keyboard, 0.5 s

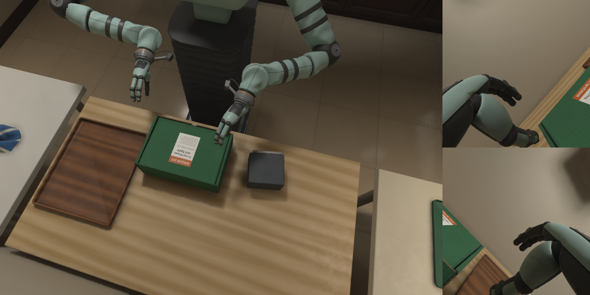R -283 727 505, -12 75 -66, -13 -67 -73, 66, tips 13 0 105, 18 79 105, 3 79 105. L -7 708 336, -27 82 -51, 38 58 72, 50, tips 13 -8 105, 20 -71 105, 6 -71 105. Base. Camera 903, -2 92 39, 100 2 0

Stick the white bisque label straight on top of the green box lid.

L> d19 r11 s7
